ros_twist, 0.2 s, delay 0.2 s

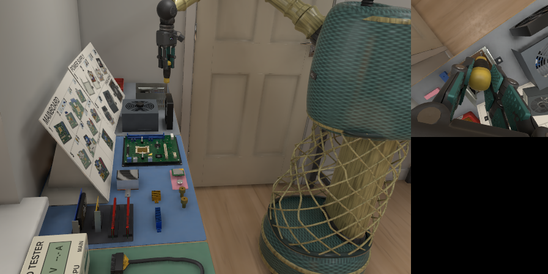R 803 -214 213, -1 0 -100, 71 70 -1, 28. Base. Camera 807 1333 638, -12 -88 -45, -99 10 7

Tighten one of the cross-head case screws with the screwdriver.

twist: {linear: {x: 0.003, y: -0.006, z: -0.030}, angular: {x: 0.00, y: 0.00, z: 0.00}}
gripper: {position: 0.001}
cmd_vel: {linear: {x: 0.000, y: 0.000}, angular: {z: 0.00}}
